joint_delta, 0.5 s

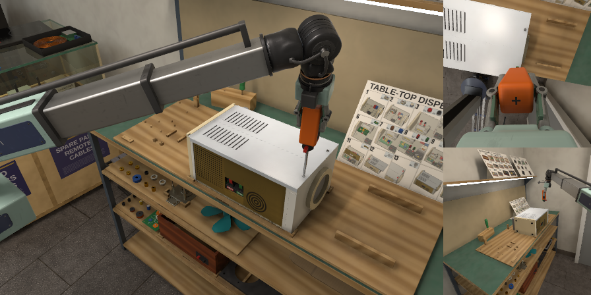R joints 50 106 207 207 14 -99 -59, 652 -627 361, 25 6 -97, 22 -98 0, 41. Torso joints 712. Base. Camera -33 -926 829, 61 52 -60, 63 -77 -2

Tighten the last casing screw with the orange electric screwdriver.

R499496499499499506499490 B500500500
